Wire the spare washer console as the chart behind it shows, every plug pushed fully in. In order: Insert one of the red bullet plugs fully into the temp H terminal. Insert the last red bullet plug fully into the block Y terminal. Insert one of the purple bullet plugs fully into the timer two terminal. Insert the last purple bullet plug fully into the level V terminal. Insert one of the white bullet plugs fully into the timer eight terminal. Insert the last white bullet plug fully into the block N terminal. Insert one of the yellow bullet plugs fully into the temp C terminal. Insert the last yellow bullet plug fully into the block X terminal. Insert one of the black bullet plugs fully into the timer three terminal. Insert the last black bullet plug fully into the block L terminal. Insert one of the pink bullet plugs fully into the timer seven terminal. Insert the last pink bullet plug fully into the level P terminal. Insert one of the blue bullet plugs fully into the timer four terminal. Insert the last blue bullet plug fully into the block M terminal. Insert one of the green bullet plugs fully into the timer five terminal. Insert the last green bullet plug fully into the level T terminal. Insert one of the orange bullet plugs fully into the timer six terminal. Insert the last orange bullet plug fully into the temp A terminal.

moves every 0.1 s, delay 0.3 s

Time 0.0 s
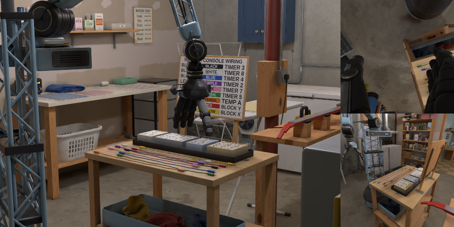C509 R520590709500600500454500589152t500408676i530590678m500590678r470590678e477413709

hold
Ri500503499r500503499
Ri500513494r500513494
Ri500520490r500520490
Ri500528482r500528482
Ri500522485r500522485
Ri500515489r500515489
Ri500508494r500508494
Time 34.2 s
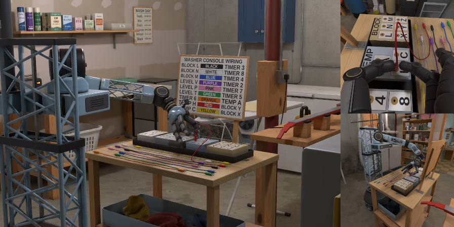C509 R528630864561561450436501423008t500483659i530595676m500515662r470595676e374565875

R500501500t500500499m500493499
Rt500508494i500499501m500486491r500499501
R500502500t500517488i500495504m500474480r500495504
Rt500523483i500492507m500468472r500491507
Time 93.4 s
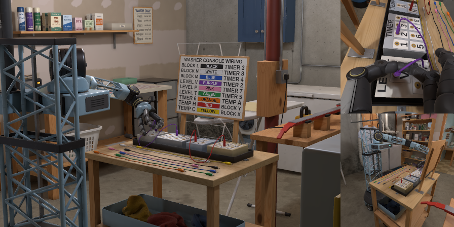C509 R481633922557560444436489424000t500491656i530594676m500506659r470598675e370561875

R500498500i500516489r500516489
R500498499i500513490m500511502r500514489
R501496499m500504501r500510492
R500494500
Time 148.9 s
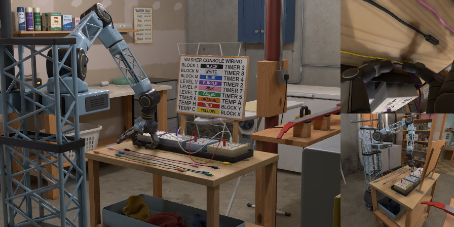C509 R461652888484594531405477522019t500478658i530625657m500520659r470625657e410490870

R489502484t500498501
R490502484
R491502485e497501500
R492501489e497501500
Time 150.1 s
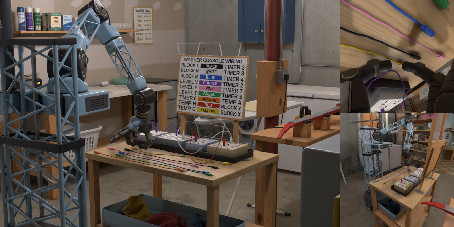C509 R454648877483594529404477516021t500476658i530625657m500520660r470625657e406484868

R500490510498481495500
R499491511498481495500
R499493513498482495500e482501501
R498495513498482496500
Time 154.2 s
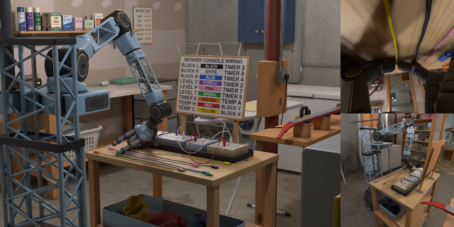C509 R452652884451576542425487436004t500484657i530620661m500511661r470616664e433497868

R502476498t500523484i500492505r500492505
R502473498t500521487i500492505m500468475r500492505
R501476498t500518489i500492505m500472479r500491504
R501483500t500514491i500492505m500476483r500491504
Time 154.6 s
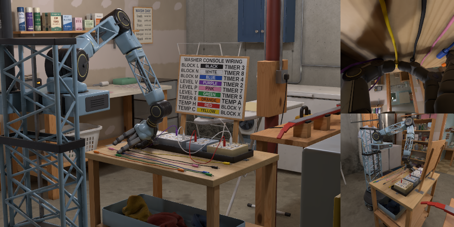C509 R451649883450576542425486435004t500484658i530612667m500511662r470607670e433495867

R500491500t500512493i500491505m500480487r500492504
Ri500495503r500495502
Ri500498501r500498501
hold
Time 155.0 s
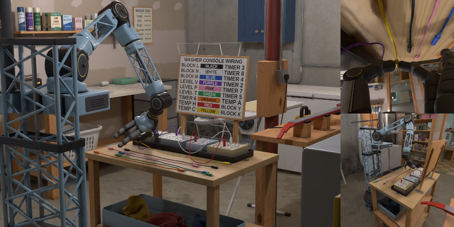C509 R452640883450576542425486436003t500484659i530603673m500511662r470596675e431486864

R500500499i500501499r500502499
R499500493
R497499486
R495498475t500512492i500498500r500502499e501497498
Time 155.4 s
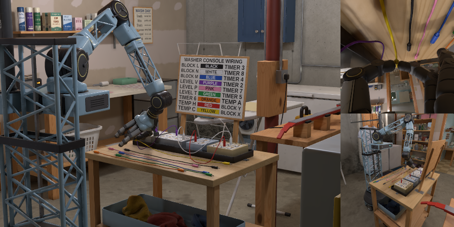C509 R452639883450576542425486435003t500484659i530598676m500511662r470592677e431486864

R493497467e502497498
R492496458i500497501
R491495454i500498501
R492493451
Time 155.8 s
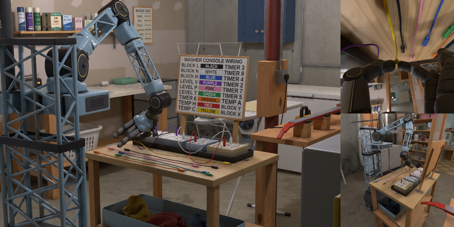C509 R451639876450576542425486436003t500484659i530597675m500511662r470594677e431485864

R494488452t500514491m500477484
R502478459496499497500t500516489m500474481e496480490
R510469467493498493500t500518488m500471478e478466489
R517460483490497488500t500520486m500468475e458454486
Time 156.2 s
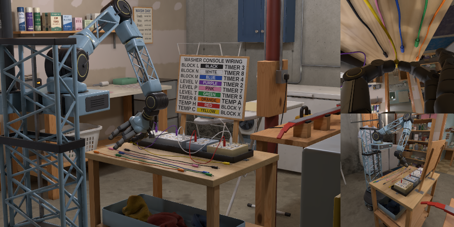C509 R447637860450576542425487436003t500484659i530595676m500511662r470594676e435483861

R523458493487497486500t500522484m500465471e447451483
R530458502486497484500t500523483m500464470e441456483
R533462506486497484500
R538468509486497483500
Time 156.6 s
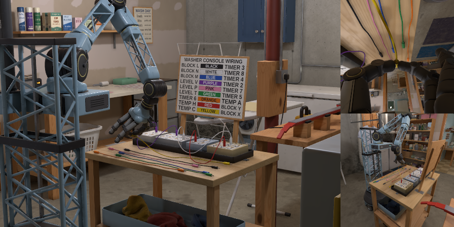C509 R452624846459584534425489435003t500484659i530595676m500511662r470594676e429471857

R543475509486497483500
R547484509486497483500
R549490510486497483500e469524520
R549496511486497483500
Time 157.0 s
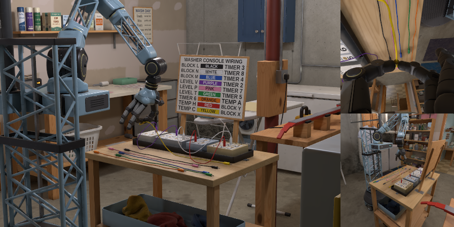C509 R466610847477596515425493434003t500484659i530595676m500511662r470594676e408457851

R549498511486497483500
R550500510486497483500
R551500509486497483500
R550501510486497482500
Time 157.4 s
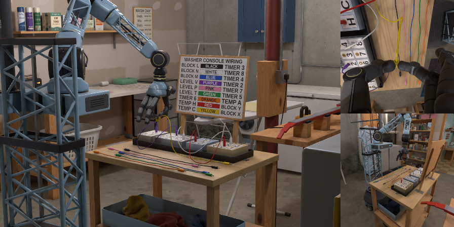C509 R485607849497600496427496432003t500484659i530595676m500511662r470594676e397464857

R549501510486496482500
R550501510487496482500
R551501509487497482500
R548506508487497483500e497561518
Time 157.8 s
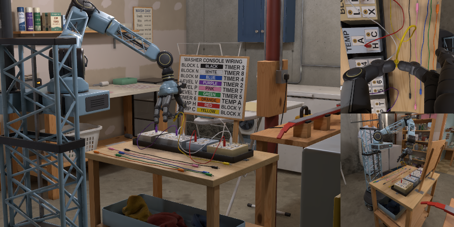C509 R505607852519596478429498430003t500484659i530595676m500511662r470594676e391482868

R544511509487497484500e499565516
R537518508489497485500e498568513
R528526506490497486500e492570509
R520531505490497487500e490571505
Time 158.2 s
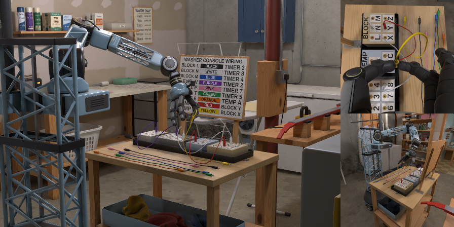C509 R524608854540584462432499427003t500484659i530595676m500511662r470594676e389505876

R513531504491497487500t500524483m500463469e487569501
R507529503492497489500
R502524502
R501514502t500523484i500499500m500465471r500499500
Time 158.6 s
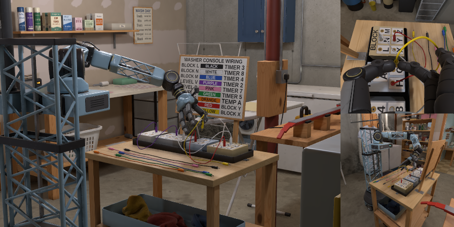C509 R535616855553571454434500425003t500484659i530595676m500511662r470594676e388532880

Rt500520487i500498501m500468476r500498501
Rt500517489i500495502m500473480r500495502
Rt500514491m500478485
Rt500513492i500499500m500478486r500499501
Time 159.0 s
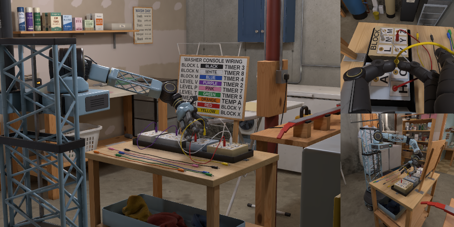C509 R537625856560562450436501424003t500484659i530594676m500511663r470594676e385548879

R500500500i500502499r500502499
hold
R500500500
hold
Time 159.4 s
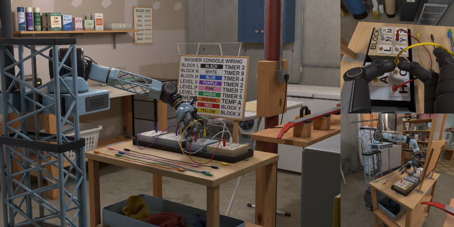C509 R537626856560562450436501423003t500484659i530591678m500511663r470591678e385549879

Ri500502499r500502500
hold
hold
hold
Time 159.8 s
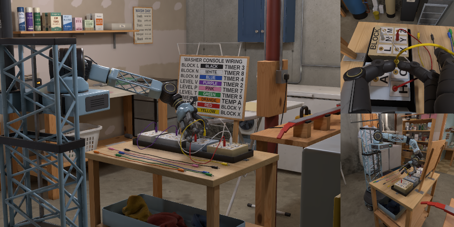C509 R537626856560562450436501423003t500484659i530592677m500511663r470593677e385549879

R496505503498500498500
R493509506496500497500
R493512506t500514491m500477484
R497509503t500513492m500479486
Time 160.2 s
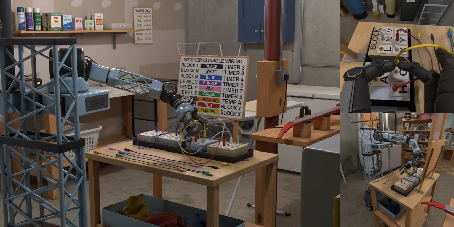C509 R537626856560562450436501423003t500484659i530594676m500511663r470595677e385549879

R500507500
R500506500
R500505500
R500504500
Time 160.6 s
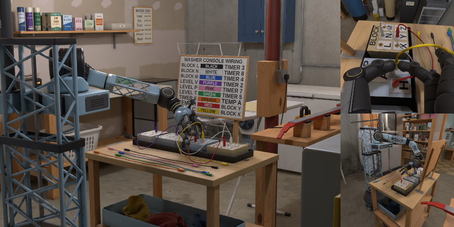C509 R535630858562559448436500423003t500484659i530594676m500511663r470595677e382556878

R500503500
R500504500
R500504499
R501504499
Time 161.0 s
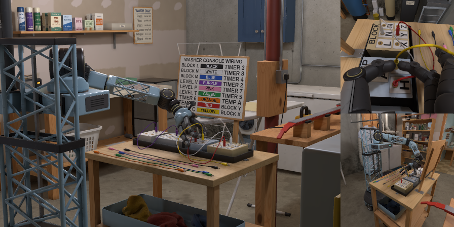C509 R535631858562559448436500423003t500484659i530594676m500511663r470595677e382557878

R500504500t500516490m500475482
R500505500t500518488m500472479
R500506500t500520487m500469476
R500505500t500522485m500466473
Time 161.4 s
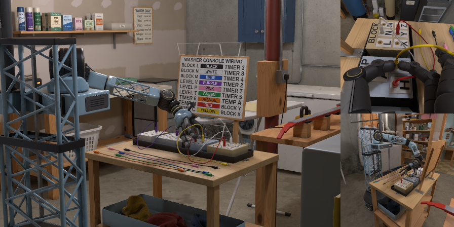C509 R535632858562559448436500423003t500484659i530594676m500511663r470595677e382558878

Rt500524483m500464469
Rt500525482m500462468
hold
hold
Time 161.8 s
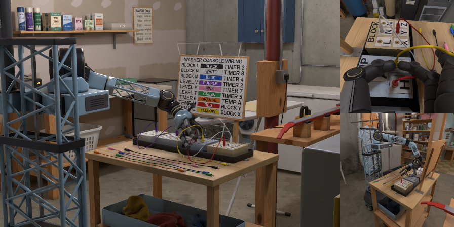C509 R535634858562559448436500423003t500484659i530594676m500511663r470595677e382558878

R501503500t500522484i500503499m500465471r500503498
R501502500t500513491i500515493m500480484r500514492
R501501500t500501497i500521488m500499495r500523486
R501499500t500496499i500521487m500506498r500518489
R501495499t500496499i500516489m500507498r500516489
R503489497t500495499i500512490m500507499r500511491
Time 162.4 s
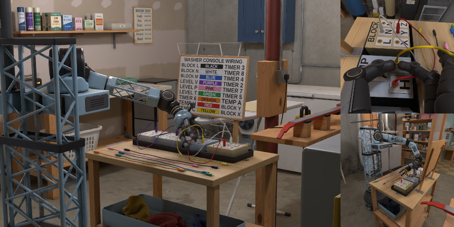C509 R535634858562559448436500423003t500484659i530602673m500511662r470602673e383558878

R505488495t500498500i500507494m500503500
R507489494t500503500m500498500
R505494496t500506500m500496500
R502498498m500495500
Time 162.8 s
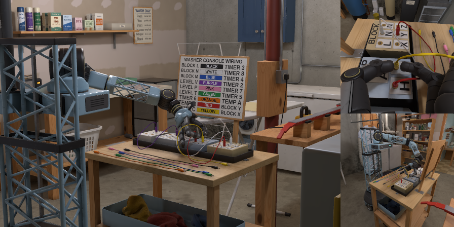C509 R535632857562559448436500423012t500481658i530621660m500517660r470620661e383557878

Rt500505500m500495500
R500501500m500496500
R500501500t500503500m500495500
R500502500t500504500m500495500
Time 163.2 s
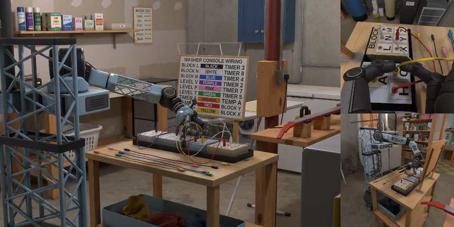C509 R537629856562559448436500423005t500485658i530625657m500514660r470624657e384555878

Rm500495500
R500503500t500501500m500499500
R500505500t500508495i500497503m500487492r500497503
R501507499t500516489i500493506m500475482r500494505
R501508499t500521484i500493506m500467473r500493506
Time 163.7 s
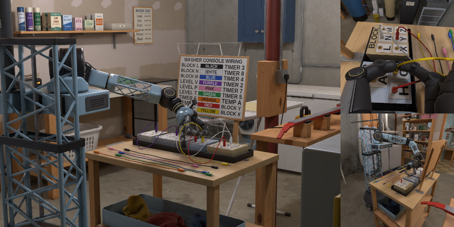C509 R537629856562559448436500423000t500488658i530625657m500510660r470624657e384556878

R500509499t500520486i500492506m500469476r500492506
R500511499t500519488i500492506m500470478r500492506
R499512500i500492506r500492506
R499514500i500492505r500492505
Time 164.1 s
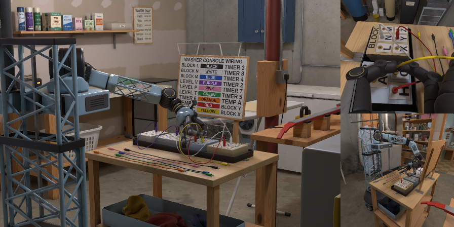C509 R537630856562559448436500423000t500490655i530619662m500507657r470620661e384556878

R499516500t500518489i500492505r500492505
Ri500492505r500492505
Ri500492505r500492505
Ri500493504r500492504
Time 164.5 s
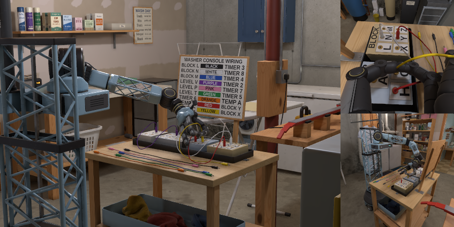C509 R537630856562559449436501423000t500491655i530610668m500507656r470611668e385556878

Ri500496502r500493504
hold
Ri500498501r500496502
hold
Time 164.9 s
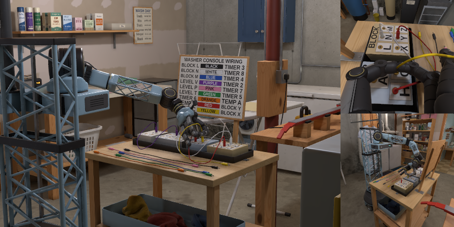C509 R538630856562560449436501423000t500491654i530601674m500507656r470601673e385556878

hold
R499516499
R500516499
hold
R500515499
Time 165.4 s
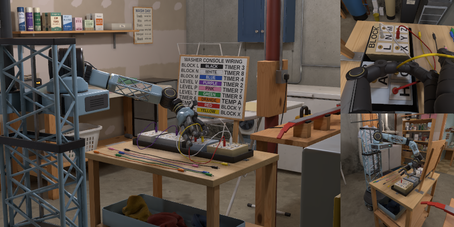C509 R538630856562560449436501423000t500491654i530598675m500507656r470595676e385555878

R501515498
hold
R501515498
hold
hold
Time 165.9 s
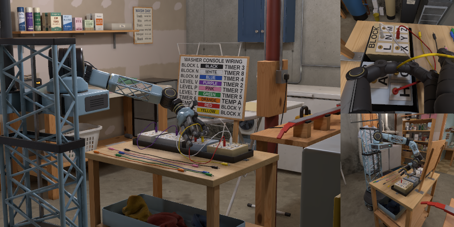C509 R538630856562560449436501423000t500491654i530598675m500507656r470595676e386555879

hold
hold
hold
R499508499
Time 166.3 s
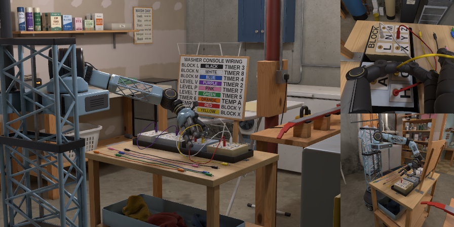C509 R538631855562560449436501423000t500491654i530598675m500507656r470595676e386556878

R499505499m500471480
R499503499t500511494i500506496m500480488r500508496
R499502499t500497500i500518488m500498498r500517491
R500500499t500488503i500520487m500512503r500521488
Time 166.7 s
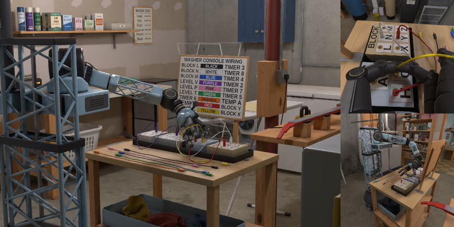C509 R538631855562560449436501423000t500491654i530598675m500507656r470595676e386556878

R499499499t500486503i500519487m500515503r500523484
R496495502t500487503i500513490m500516503
R492492506500500500500t500493502m500508502r500507494
R489488510503500503500t500498500m500502500r500503497
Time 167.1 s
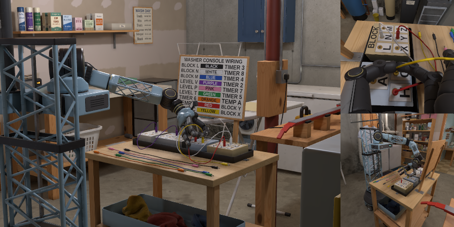C509 R538631855562560448436500423000t500487656i530612667m500509657r470610669e385556878

R487486511507500506500t500501500m500498500
R488483510511499509500m500498500r500502498e503448505
R488482508512499511500e507445503
R490481507513499513500e512447501
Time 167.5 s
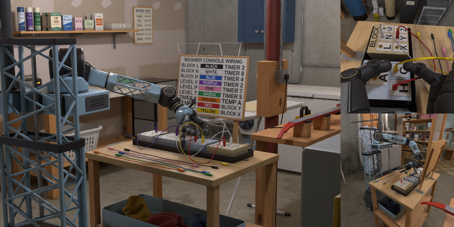C509 R535628857561561449436500423023t500476658i530624657m500522660r470623659e383553879

R492480507514499514500e515445499
R493483504514499514500e521442496
R493480505514499513500e525435492
R494478504514499513500e529433488
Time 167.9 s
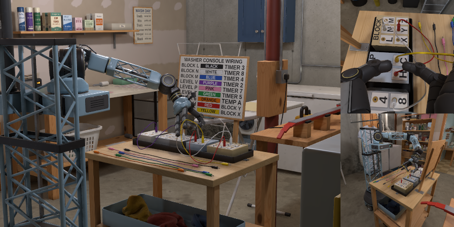C509 R530621862552576461437504423020t500477658i530624657m500521660r470625657e385532880

R495478504514499514500e531436485
R496478502514499514500e535440482
R497478502514499514500e535446480
R497478501515498513500
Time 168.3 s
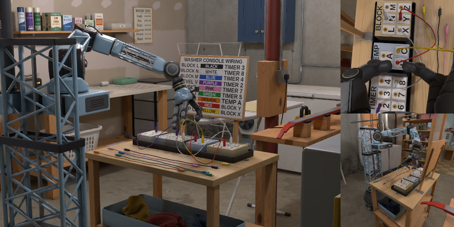C509 R527614864538590478437508423020t500477658i530624657m500521660r470625657e393508877

R498479501514499513500
R499482500512499511500e535458474
R500486500509499509500e530467478
R499492500506499506500e519481486
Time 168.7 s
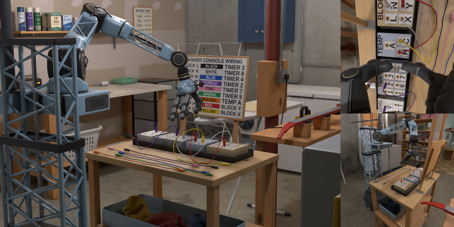C509 R525605866522598497437511423020t500477658i530624657m500521660r470625657e406486869

Re508494495
hold
R500500500
hold
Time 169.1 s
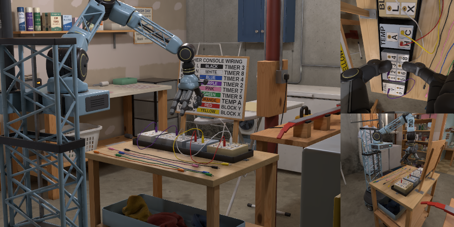C509 R525599866510599510436514424020t500477658i530624657m500521660r470625657e417473861

hold
hold
R504502495
R509504489500501500500
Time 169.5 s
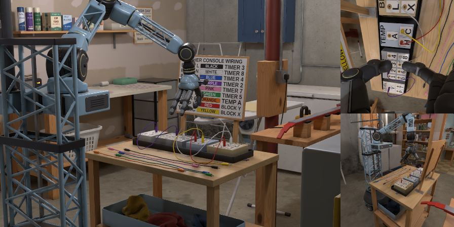C509 R524599866509599511436514424020t500477658i530624657m500521660r470625657e418473861

R515507482501504501500
R518509480501508502500
R520509477502513503500
R520509477503517504500
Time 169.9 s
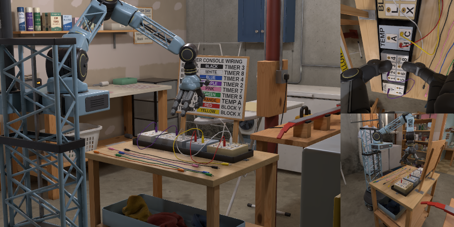C509 R527600864509599511436514425020t500477658i530624657m500521660r470625657e419473860

R520510476503518504500
R520510476503518504500
R521510476503518504500
R521510476504518504500
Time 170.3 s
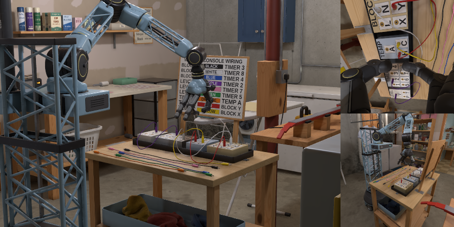C509 R534603855507599512422513439020t500477658i530624657m500521660r470625657e429476859

R520510476504518504500
R519511476503518504500
R519511477503518504500
R520512477503518504500e527514493
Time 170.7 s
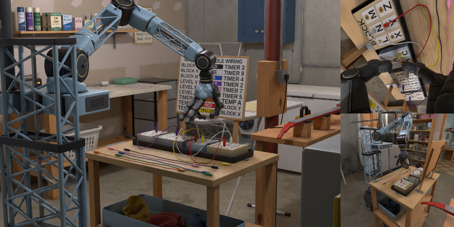C509 R541607846505599515410510458020t500477658i530624657m500521660r470625657e441480857

R520513477503518504500e526515493
R518515478503518504500
R516517480503518504500
R516520481503518503500
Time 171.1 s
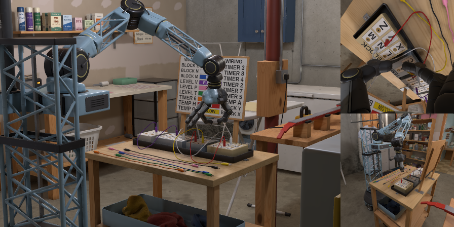C509 R549612837503598518402506482020t500477658i530624657m500521660r470625657e452484854

R515522482503518503500
R513524483504518504500
R512526485504518504500
R511527488503517504500
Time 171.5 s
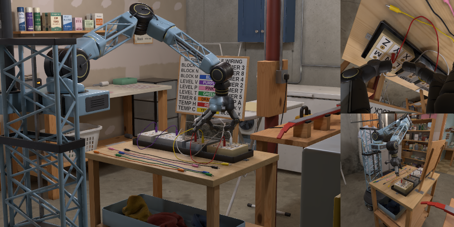C509 R557620828502598522401500511020t500477658i530624657m500521660r470625657e462491850

R509528489502515503500
R507526491502512502500
R505521493
R503512495501502500500
